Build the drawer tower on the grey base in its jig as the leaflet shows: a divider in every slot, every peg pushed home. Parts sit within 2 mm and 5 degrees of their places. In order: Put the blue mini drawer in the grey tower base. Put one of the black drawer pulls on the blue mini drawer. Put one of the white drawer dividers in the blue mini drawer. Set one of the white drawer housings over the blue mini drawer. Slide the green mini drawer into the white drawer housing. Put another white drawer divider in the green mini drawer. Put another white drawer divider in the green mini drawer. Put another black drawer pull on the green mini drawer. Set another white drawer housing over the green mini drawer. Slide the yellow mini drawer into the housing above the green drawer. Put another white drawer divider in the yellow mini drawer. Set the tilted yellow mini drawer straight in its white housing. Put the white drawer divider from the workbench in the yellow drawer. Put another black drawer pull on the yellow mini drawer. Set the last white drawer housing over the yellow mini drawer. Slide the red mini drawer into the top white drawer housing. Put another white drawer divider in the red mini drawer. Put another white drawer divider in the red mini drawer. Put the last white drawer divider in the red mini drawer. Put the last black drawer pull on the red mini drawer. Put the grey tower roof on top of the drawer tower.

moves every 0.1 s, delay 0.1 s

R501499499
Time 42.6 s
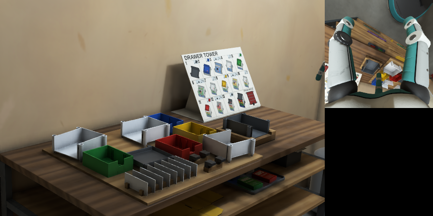C516 R662591672500600500407500464158t500410647i585472647m553573647r447573647l415472647e682452608

B501503500
B504511500
B507521501
B511531501
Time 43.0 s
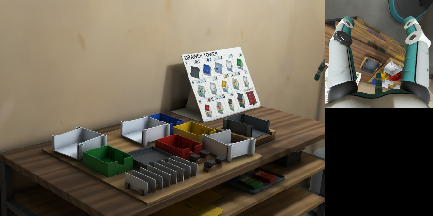C516 R660591672500600500407500464158t500410647i585472647m553573647r447573647l415472647e680452608

B514541501
B517549501
B519554501
B520557501
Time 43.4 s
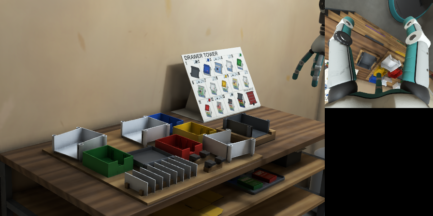C516 R638591671500600500407500464158t500410647i585472647m553573647r447573647l415472647e661452607

B521560501
B521561502
B520559502
B519555501
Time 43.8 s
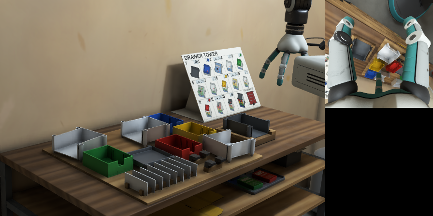C516 R609591670500600500407500463158t500410647i585472647m553573647r447573647l415472647e633452606

B518550501
B515543501
B512534501
B509525501
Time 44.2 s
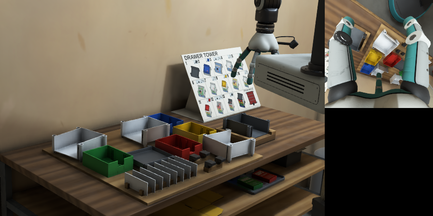C516 R586591669500600500407500463158t500410647i585472647m553573647r447573647l415472647e609452605

B505515500
hold
hold
hold
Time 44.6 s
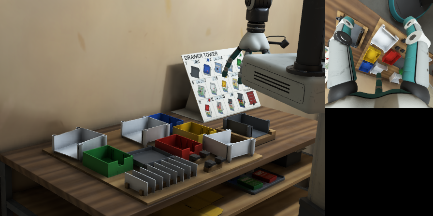C516 R581591669500600500407500463158t500410647i585472647m553573647r447573647l415472647e601452604

hold
hold
hold
hold
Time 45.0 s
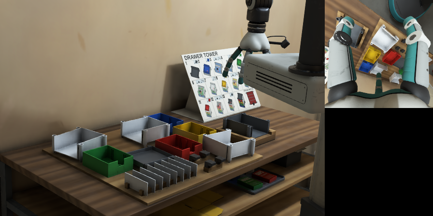C516 R581591669500600500407500463158t500410647i585472647m553573647r447573647l415472647e601452604

hold
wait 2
Re501502498
Re501504495
R501498499e502506494
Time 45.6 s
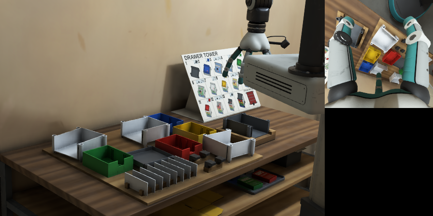C516 R581591669500600500407500463158t500410647i585472647m553573647r447573647l415472647e601452604

Re502506493
Re502508492
Re503510491
Re503511490
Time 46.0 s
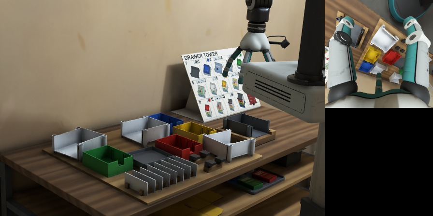C516 R581591669500600500407500463158t500410647i585472647m553573647r447573647l415472647e602455601

Re503512490
Re503513489
Re504514489
Re504515489
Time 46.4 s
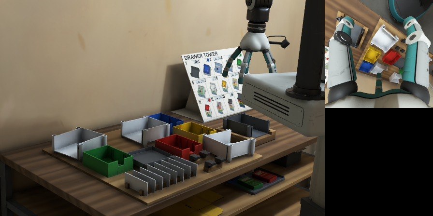C516 R581591669500600500407500463158t500410647i585472647m553573647r447573647l415472647e604460596

Re503515489
Re503515489
Re503516490
Re503516490
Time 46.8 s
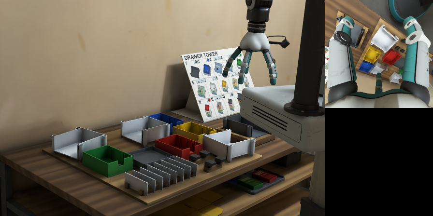C516 R581591669500600500407500463158t500410647i585472647m553573647r447573647l415472647e606467591

Re503516490
Re503516490
Re503517491
Re503517491
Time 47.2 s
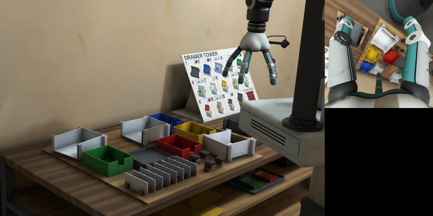C516 R581591669500600500407500463158t500410647i585472647m553573647r447573647l415472647e607474586

Re503517492
Re502517492
Re502518492
Re502515494
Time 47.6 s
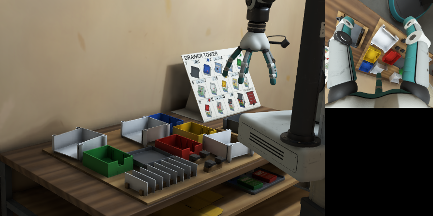C516 R581591669500600500407500463158t500410647i585472647m553573647r447573647l415472647e608482582

R501500500e501511496
Re501508498
hold
Re500504499
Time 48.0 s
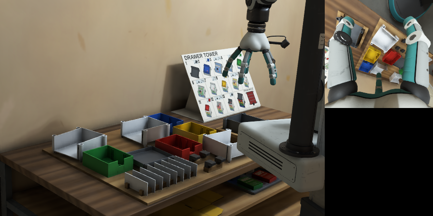C516 R581591669500600500407500463158t500410647i585472647m553573647r447573647l415472647e609487580

hold
hold
hold
hold
R494504504500497500500t500502500i498501500m499498500r501498500l502501500
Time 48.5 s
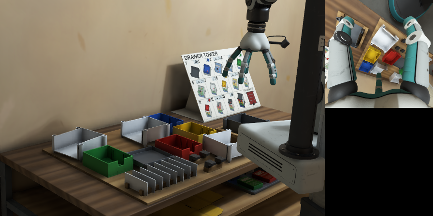C516 R581591669500600500407500463158t500410647i585472647m553573647r447573647l415472647e609488580

R486508509500493500500t500506500i494502500m497495500r503495500l506502500
R475514516500489500500t500509500i492503500m495493500r505493500l508503500
R467519521500485500500t500510500i491503500m494492500r506492500l509503500
R462522524500483500500t500509500i491503500m494492500r506492500l509503500
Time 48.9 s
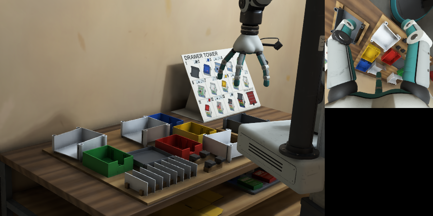C516 R574595673500600500411500454151t500416647i579474647m549567647r451567647l421474647e606490586

R462522525501483501500t500507500i490503500m494492500r506492500l510503500
R462521525501483501500t500505500i490503500m494492500r506492500l510503500
R462521524500483501500t500505500i490503500m493491500r506491500l510503500
R462521524500483501500t500506500i490503500m493491500r506491500l510503500
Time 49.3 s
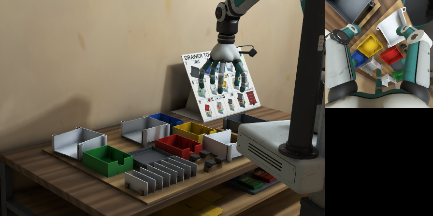C516 R557605684501600500427500432127t500427647i567478647m542557647r458557647l433478647e596498601

R462521525501483501500t500507500i490503500m494491500r507491500l510503500
R461521525501483501500t500508500i489504500m494491500r507491500l511504500
R462521525501483501500t500509500i489504500m494491500r507491500l511504500
R462521525501483501500t500509500i489504500m493491500r507491500l511504500
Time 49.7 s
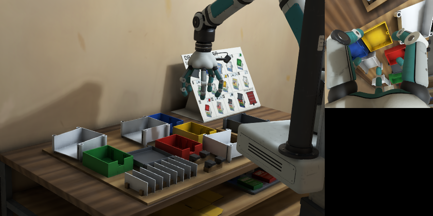C516 R539615695501600499447500415103t500435647i555482647m534546647r466546647l445482647e585510615

R462521525501483501500t500508500i489503500m493491500r507491500l511503500
R462521524501483501500t500508500i489503500m493491500r507491500l511503500
R463520524501484501500t500509500i489503500m493491500r507491500l511503500
R468519521500487501500t500510500i489504500m493491500r507491500l511504500
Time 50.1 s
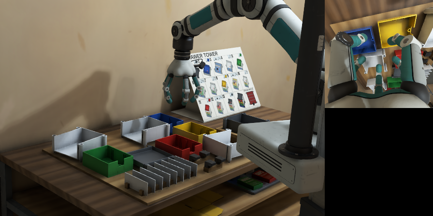C516 R521625706501600500471500404078t500446647i542486647m526535647r474535647l458486647e574529625

R476517517500490501500t500511500i494502500m496495500r503495500l506502500
R486514510t500511499i494502499m496495499r503495499l506502499
R494511504t500511499
R499505501501500500500t500506500r502497500
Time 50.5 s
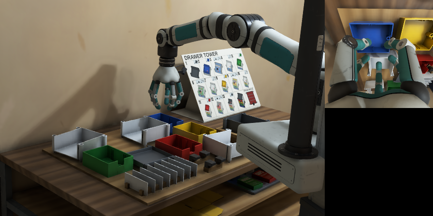C516 R509633714500600499486499401056t500460647i532489647m520527647r480527647l468489647e567550632

Rt500505500
Rt500501500r501499500
Rt500505498i492503497m495493497r505493497l508503497
Rt500501500i499500500m500499500r500500499l501500500
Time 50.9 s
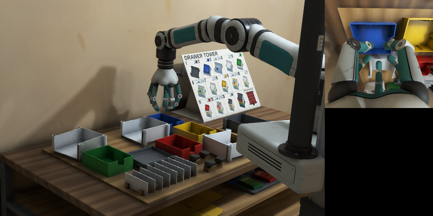C516 R509635714501600500486500401047t500467647i530490646m518525646r482525647l470490646e566552632

Rt500502499i498501499m499498499r502497498l502501499
R502498499t500507498i492503497m495493497r505493497l508503497
Rt500499501i502499501m501502501r499502501l498499501
R502498499t500502500i497501500m498498500r501499500l503501500
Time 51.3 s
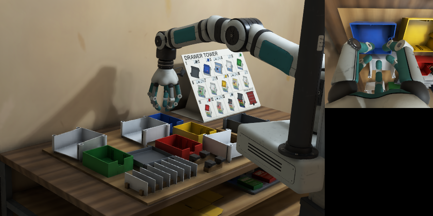C516 R509634714501600500486500401037t500471645i524492644m515521644r485520644l476492644e566552632

Rt500497502i506498503m504505503r496506503l494498503
hold
hold
Rt500501500i511497500m495493501r505493501l489497500
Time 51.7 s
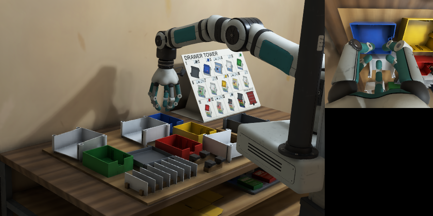C516 R509634714501600500486500401041t500470647i527491646m517523646r483523646l473491646e566551632

Ri511496501m495493501r505493501l489496501
Ri512496501m495493501r505493501l488496501
Ri513496500m495493500r505493500l487496500
Ri512496499m494492499r505493499l488496499
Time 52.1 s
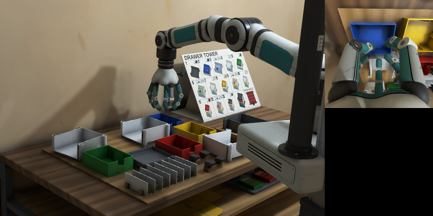C516 R509634714501600500486500401032t500471647i538488647m513518648r487518648l462488647e566551632

Ri513496499m493491497r506491498l487496499
Rm493490496r507490496
hold
hold
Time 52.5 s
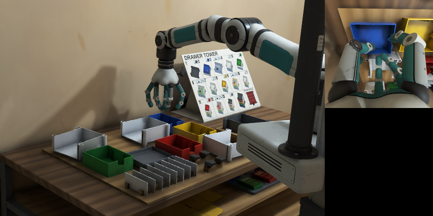C516 R509634714501600500486500401017t500471647i552483647m506508646r493508647l448483647e566551632

R501507499
R500517499500499501500
R500525500
R500527500500499500500
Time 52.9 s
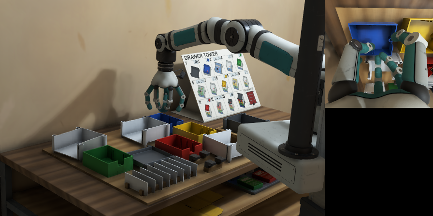C516 R509638714500600500487500401013t500471647i554482647m506504645r493505646l446482647e566553632

R500521499
R501513499
R502506499
hold
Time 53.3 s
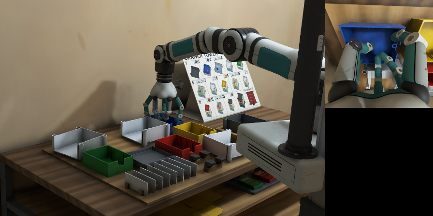C516 R508648714500600499487500401013t500471647i554482647m506504645r493505646l446482647e565560633

hold
hold
Ri515495500l485495500
hold
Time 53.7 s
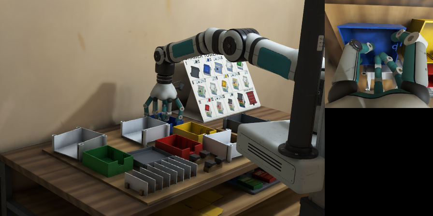C516 R508649714500600500487500401013t500471647i555482647m506504645r493505646l445482647e565560633

Ri513496500l487496500
Ri512496499l489496499
Ri516496497l485496497
Ri520496496l480496496
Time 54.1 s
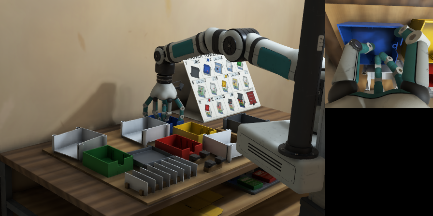C516 R508648714500600500487500401013t500471647i564477648m506504645r493505646l436477648e565560633

Ri521498495l479498495
Ri521500495l479500495
Ri522502495l478501495
Ri522503495l478503495
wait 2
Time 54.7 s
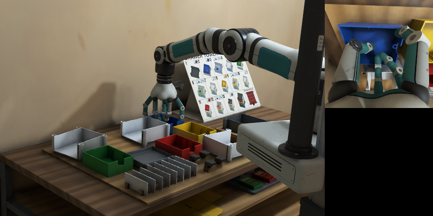C516 R508648715500600500487500401013t500471647i565480648m506504645r493505646l435480648e565560633

R501489499
R501477499
R501461499
R504450498
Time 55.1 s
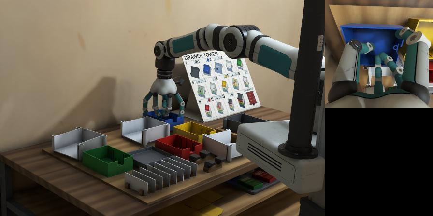C516 R508642714500600500487500401013t500471647i565482648m506504645r493505646l435482648e565557633

R511448494500500501500
R520456489
R529473485499500501500
R535490481
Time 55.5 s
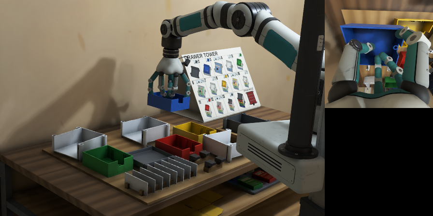C516 R514622711499600500487500401013t500471647i565482648m506504645r493505646l435482648e569540629

R541498478499500500500
R545499476499500500500
R549500475499500501500
R551501477499500501500
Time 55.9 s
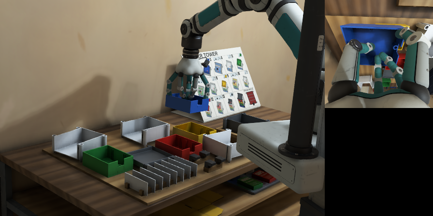C516 R532622702498600499487498401013t500471647i565482648m506504645r493505646l435482648e579520622

R552501481
R553501487498500500500
R554500494498500501500
R554500503
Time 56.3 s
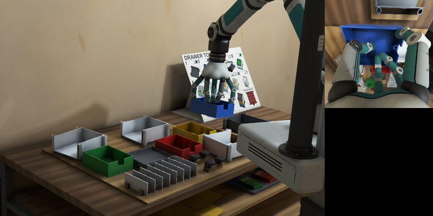C516 R556622695496600497487496401013t500471647i565482648m506504645r493505646l435482648e591509616

R553500511499500500500
R552499517499500500500
R547501520499500501500
R540505518
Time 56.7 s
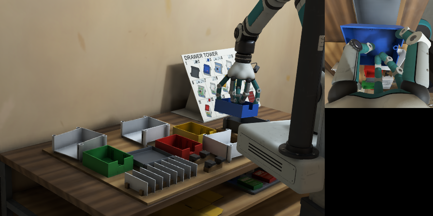C516 R579623701495600495487495401013t500471647i565482648m506504645r493505646l435482648e601507617

R529509513
R516511507
R506510502
hold
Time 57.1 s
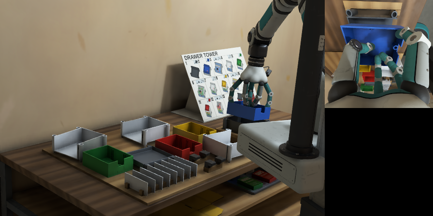C516 R589627706494600495487494401013t500471647i565482648m506504645r493505646l435482648e606511623

R501500499
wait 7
R500499499
hold
hold
hold
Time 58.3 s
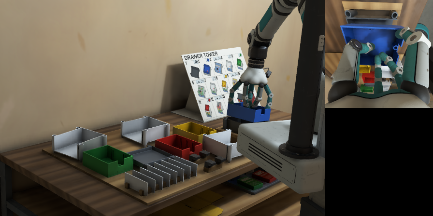C516 R589628706495600495487494401013t500471647i565482648m506504645r493505646l435482648e606512623

R500500501502500500500
R500502502503499500500
R501503502504499499500
R501504501
